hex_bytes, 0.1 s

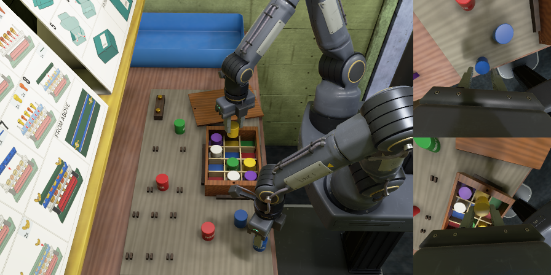R 84 926 909, 0 100 0, 87 0 49, 35. L 145 969 552, 0 100 0, 52 0 86, 41. Base. Camera 1050, 0 73 68, 100 0 0

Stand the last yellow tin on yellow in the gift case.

8017FA80B800800800FDB7FD7FE824800800800A0C800800800
